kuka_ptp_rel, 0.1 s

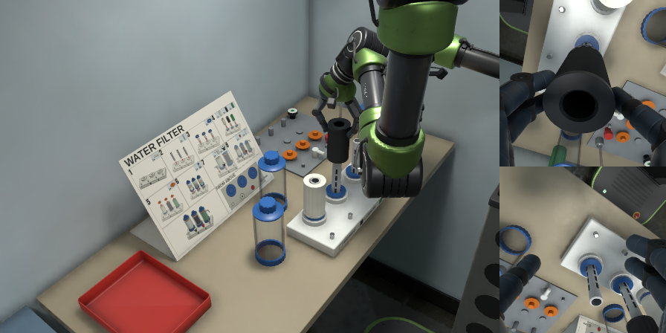R joints -4 -39 136 -31 -76 -123, 260 -261 1040, -2 3 -100, -63 78 4, 79, tips 0 -49 146, 12 47 147, -12 47 147. L joints -53 -1 112 -34 -95 -120, 356 -57 1064, -6 -2 -100, 96 26 -6, 47, tips 0 31 144, 12 -33 146, -12 -33 147. Torso joints 833. Base. Camera -190 897 1774, 53 -59 -60, -77 -63 -6

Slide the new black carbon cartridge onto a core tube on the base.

R: GRIP(80.0)
L: PTP_REL {A1 -0.06, A2 -0.26, A3 -0.83, A4 0.02, A5 0.88, A6 0.64}
L: GRIP(32.2)
